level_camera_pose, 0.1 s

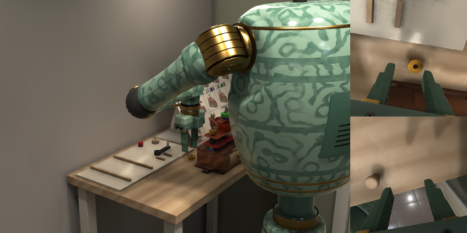R 383 586 1817, 0 100 1, 65 -1 76, 46. L 48 644 1575, 0 100 -1, 63 1 77, 40. Base. Camera 697, 0 32 95, 100 0 0
R596646704500600501565499576046 L512661644500600499563501577040 B500500500

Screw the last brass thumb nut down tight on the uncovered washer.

L514661646500600500560500580040
